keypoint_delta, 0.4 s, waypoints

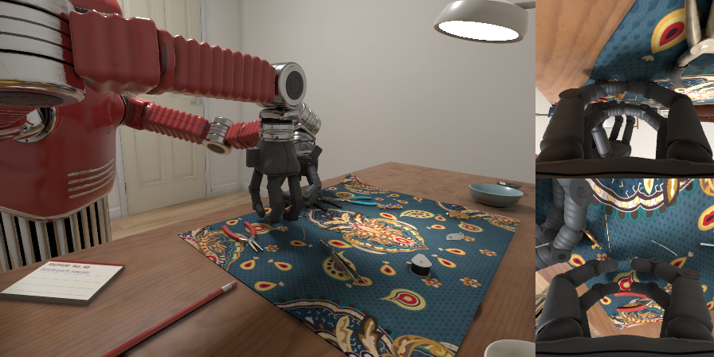R 16 209 507, 0 100 0, 40 0 -92, 15, tips 18 -15 131, 18 15 131, -18 15 131, -18 -15 131. L 57 207 578, -13 69 -71, 98 0 -18, 0, tips 18 8 130, 18 -5 129, -18 -6 130, -18 6 130. Camera 222, 1 25 97, 100 -2 0

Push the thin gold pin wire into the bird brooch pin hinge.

R500500500499500504503500496t500500500i500500500m500501500r500500500 L503504499513500498485500503t500507501i500489503m500493500r500507500
